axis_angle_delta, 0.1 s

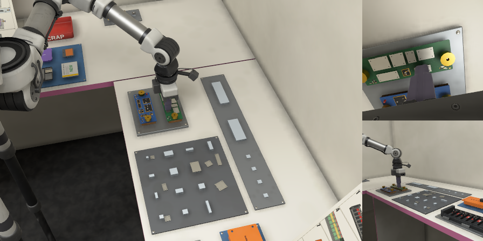R 656 99 35, 0 0 -100, -8 -100 0, 0. Base. Camera 389 -861 1018, 21 65 -73, 95 -31 0

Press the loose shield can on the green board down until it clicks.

position: 0.0 0.0 -0.1; rotation: -0.96 0.18 -0.20 0.1; gripper: 0.0
